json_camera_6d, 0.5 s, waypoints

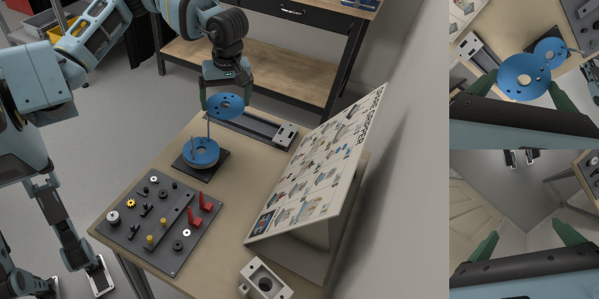R -494 142 351, -3 68 74, 87 -35 35, 110. L 2 -123 842, -2 67 74, -98 13 -14, 103. Base. Camera 1554, 3 -68 -74
{"right": {"position": [-0.494, 0.142, 0.351], "rotation": [-0.496, -0.649, 0.577, 0.868, -0.349, 0.354], "gripper": 0.110}, "left": {"position": [0.002, -0.123, 0.842], "rotation": [0.189, 0.729, -0.658, -0.982, 0.127, -0.141], "gripper": 0.103}, "base": [0.000, 0.000, 0.000]}

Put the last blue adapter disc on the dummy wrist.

{"right": {"position": [-0.494, 0.142, 0.351], "rotation": [-0.496, -0.649, 0.577, 0.868, -0.349, 0.353], "gripper": 0.110}, "left": {"position": [-0.061, -0.080, 0.805], "rotation": [0.189, 0.725, -0.662, -0.982, 0.121, -0.148], "gripper": 0.093}, "base": [0.000, 0.000, 0.000]}
